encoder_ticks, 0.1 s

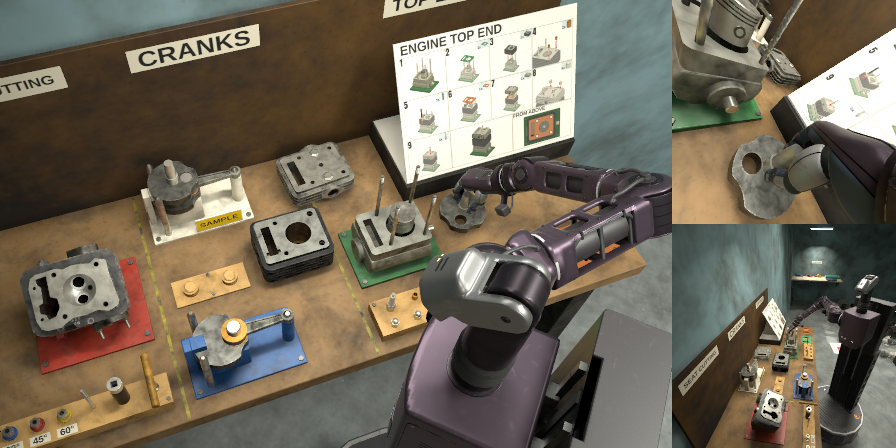R joints 86 131 -124 102 108 -19 -34, 150 -549 44, 0 0 -100, 97 -26 0, 12, tips 20 29 105, 15 60 105, 3 49 102, -8 34 56, -18 33 50. Torso joints 654. Base. Camera 103 353 1210, 20 -52 -83, -91 -42 4
3027,3540,641,3210,3280,1832,1665,12,20,29,105,15,60,105,3,49,102,-8,34,56,-18,33,50,654,0,0,2048

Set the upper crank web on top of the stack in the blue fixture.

3034,3540,633,3207,3281,1835,1660,0,17,62,88,16,36,96,4,38,94,-8,34,56,-17,33,50,654,0,0,2048
